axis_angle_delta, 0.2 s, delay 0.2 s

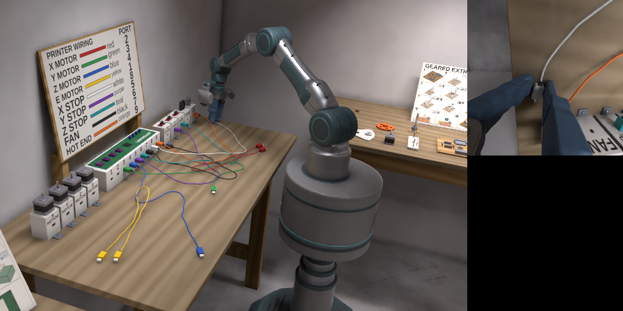R 604 -347 852, 4 16 -99, 21 96 16, 24. Base. Camera -139 1629 1701, 27 -86 -43, -94 -34 7

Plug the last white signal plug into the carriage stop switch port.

position: 0.0 -0.3 0.0; rotation: -0.97 -0.01 -0.25 0.2; gripper: 1.3
base: 0.0 0.0 0.0
